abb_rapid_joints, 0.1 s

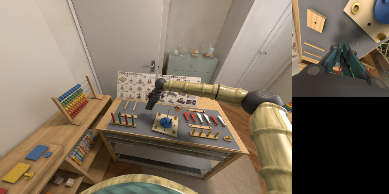R joints 95 19 80 94 105 65 -38, 716 164 135, -9 32 -94, -95 -32 -2, 9. Torso joints 589. Base. Camera 134 24 701, 76 22 -61, 28 -96 0
MoveAbsJ [94.9,18.9,80.0,93.9,105.1,65.1,-37.6], vmax, fine, tool0;
g_MoveTo 8.9;
Set_torso [589.3];
Set_base [0.0,0.0,0.0];

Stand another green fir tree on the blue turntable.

MoveAbsJ [94.1,23.8,81.1,95.0,106.5,68.1,-45.3], vmax, fine, tool0;
g_MoveTo 0.1;
Set_torso [590.7];
